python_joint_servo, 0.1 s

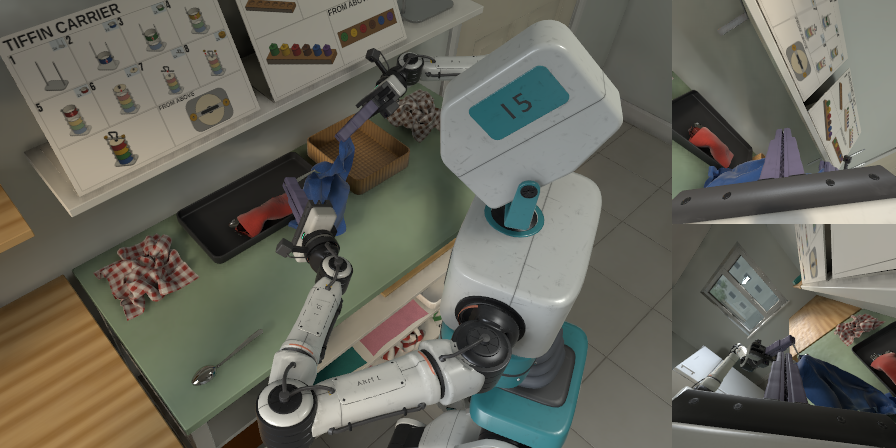R joints 116 75 -112 104 -6 50 -30, 473 -163 1116, 22 96 -16, 59 -26 -77, 2. L joints 93 48 -101 129 -15 -39 -7, 523 -8 1077, 73 -69 0, -24 -25 94, 2. Torso joints 290. Base. Camera 51 764 1942, 29 -61 -74, -90 -43 0
right.servo_j([2.019, 1.304, -1.963, 1.819, -0.096, 0.868, -0.528])
right.gripper.move(0.002)
left.servo_j([1.618, 0.843, -1.767, 2.259, -0.268, -0.675, -0.117])
left.gripper.move(0.002)
torso.move(0.290)
base.move(0.000, 0.000, 0.000)

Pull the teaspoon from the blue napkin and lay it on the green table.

right.servo_j([2.035, 1.274, -1.946, 1.820, -0.097, 0.841, -0.490])
right.gripper.move(0.000)
left.servo_j([1.617, 0.844, -1.766, 2.259, -0.270, -0.674, -0.115])
left.gripper.move(0.000)
